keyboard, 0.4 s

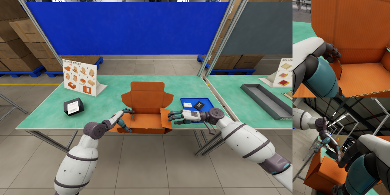R 188 594 366, -67 73 15, -73 -68 7, 46, tips 21 25 153, 29 91 154, 6 91 154. L -111 624 379, 67 74 9, 1 12 -99, 119, tips 22 11 152, 33 -134 151, 5 -134 151. Base. Head 0 45. Camera 690, 0 71 71, 100 0 0

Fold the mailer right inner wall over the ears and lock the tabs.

R> a41 f1 s1 j4 x1 L> w1 x14 thumb 0 -4 2 index 0 5 3 middle 0 7 3
